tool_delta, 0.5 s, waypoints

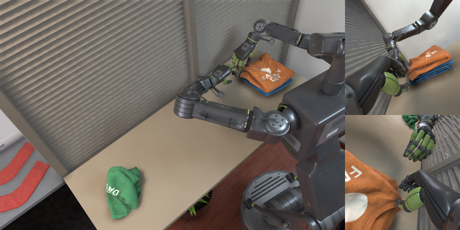R 238 1215 1213, 0 100 0, -82 0 -57, 30, tips 15 25 124, 21 69 125, 4 69 125, -13 70 122, -28 72 109. L 163 1177 1104, 48 78 39, -55 62 -56, 25, tips 15 -27 124, 21 -67 125, 4 -67 125, -13 -68 122, -28 -70 109. Base. Camera 1290, -9 79 60, 99 12 0

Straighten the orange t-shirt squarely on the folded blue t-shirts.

R499501518500500500499t500500500i500500500m500500500r500500500l500501500 L500500500500500500501t500500500i500500500m500500500r500500500l500500500 B500500500
